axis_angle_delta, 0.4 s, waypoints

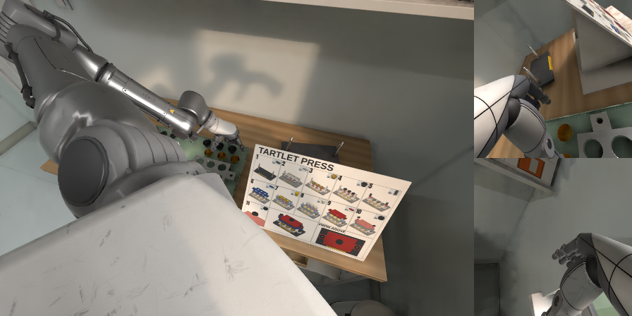R 612 -283 604, 0 0 -100, 100 0 0, 104, tips 9 -10 133, 25 112 135, 7 113 135, -11 113 131. L 326 498 116, 0 1 -100, -89 47 0, 73, tips 9 10 133, 17 -111 135, 6 -47 81, -11 -43 71. Base. Head 58 53. Camera 94 64 709, 32 51 -80, 84 -54 0

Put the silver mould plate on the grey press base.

right position: 0.0 0.0 0.0; rotation: 0.91 -0.40 0.13 0.1
left position: -4.3 0.6 -2.7; rotation: -0.01 0.00 -1.00 24.9; gripper: 7.3; thumb: 0.0 0.0 0.0; index: 0.0 -0.2 0.0; middle: 0.0 0.0 0.0; ring: 0.0 0.0 0.0
base: 0.0 0.0 0.0
